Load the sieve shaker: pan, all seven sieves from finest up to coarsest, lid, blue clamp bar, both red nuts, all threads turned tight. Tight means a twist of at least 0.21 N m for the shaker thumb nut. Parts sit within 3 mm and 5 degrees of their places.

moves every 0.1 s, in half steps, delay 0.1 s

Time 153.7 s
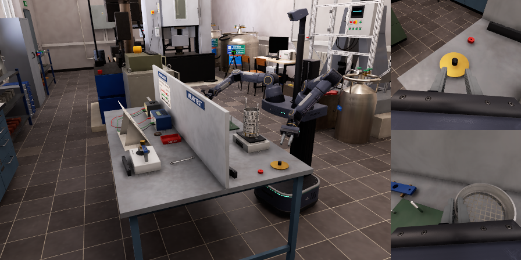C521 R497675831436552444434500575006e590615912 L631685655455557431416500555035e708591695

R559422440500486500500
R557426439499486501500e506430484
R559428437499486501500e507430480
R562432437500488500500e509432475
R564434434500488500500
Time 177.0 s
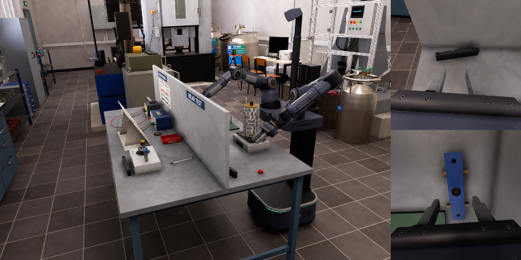C521 R505693754500600500406500466065e568594780 L581668637420557480475500597040e688584648

R501558501
R500556500
R501546501
R500534503
R501516501
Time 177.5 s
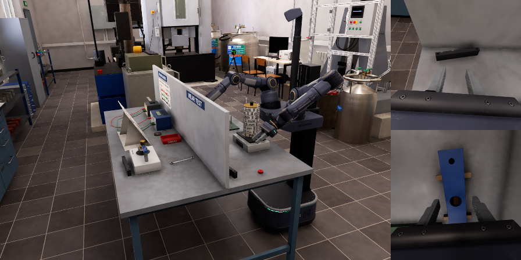C521 R505707754500600500406500467065e565603779 L580668637421557480475500597040e688584648

hold
hold
R500498503500500500460
R500498503500500500460
R502500504500500500460
R503498503500500500460
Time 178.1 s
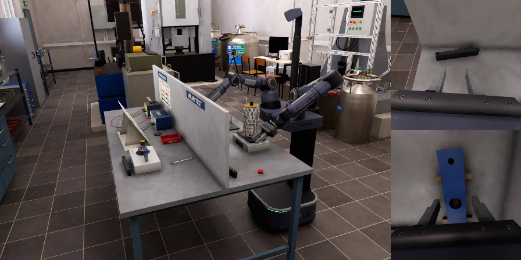C521 R505707754500600500406500467052e565604779 L580668637421557480475500597040e688584648

R501498501500500500460
R500498503500500500490
R500498503500500500490
R500498503500500500490
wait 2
R503498503
hold
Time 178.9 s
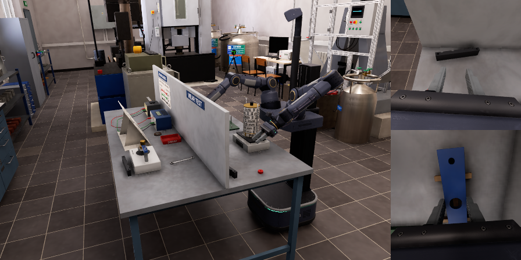C521 R505707754500600500406500467042e565604779 L580668637421557480475500597040e688584648

hold
hold
R500472500
R501442496
R503416481
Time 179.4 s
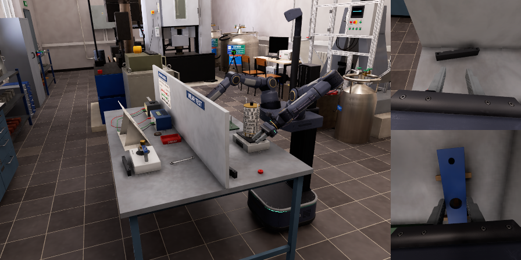C521 R505702754500600500406500467042e566600779 L580668637421557480475500597040e688584648

R505406467
R506408452
R509414441
R524418441
R539418447
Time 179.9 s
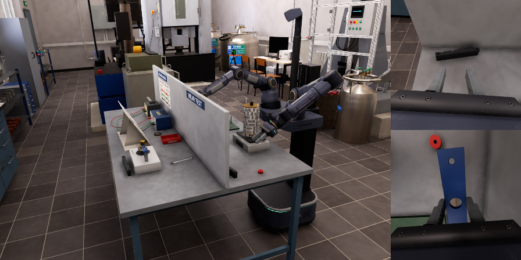C521 R508678740500600500406500467042e573591774 L580668637421557480475500597040e688584648

R556418456
R566420465
R575424473
R578426479
R580430483
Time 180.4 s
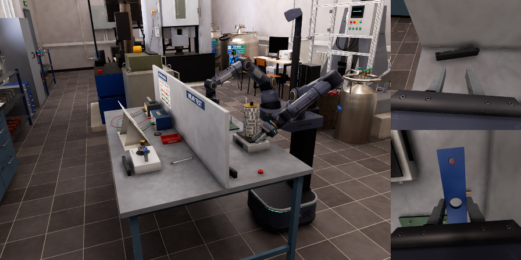C521 R526658730500600500406500467042e587573773 L581668637420557480475500597040e687584648

R581432484500500500500
R586434485
R587438487
R588440485
R591440482
